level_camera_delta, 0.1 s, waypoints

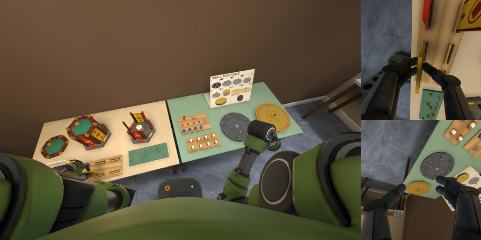R 437 663 240, 28 91 32, -75 0 66, 61, tips 0 -40 145, 12 38 147, -12 38 147. L -593 887 111, 2 99 -10, -23 11 97, 2, tips 0 10 146, 12 -9 147, -12 -9 147. Base. Head -3 60. Camera 1823, 0 87 50, 100 0 0

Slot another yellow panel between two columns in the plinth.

R501500500500500500501t500499500i500500500m500500500 L506458512501501500498t500489495i500508496m500511496 B500499499 E500499
